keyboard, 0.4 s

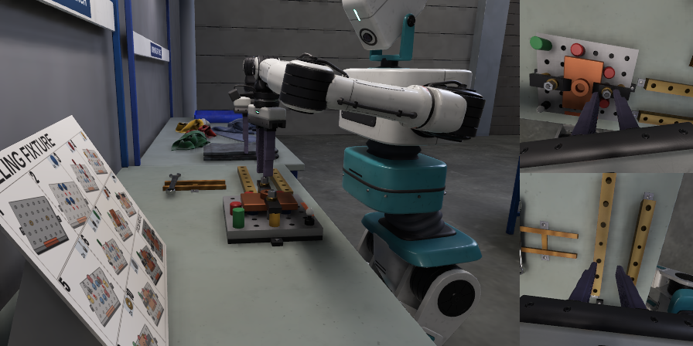R -15 245 1274, 0 100 0, 99 0 12, 39. L 17 251 1025, 0 100 0, -42 0 91, 30. Base. Camera 372, 0 25 97, 100 -2 0

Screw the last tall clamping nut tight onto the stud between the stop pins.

L> d8 r53 s49 z30
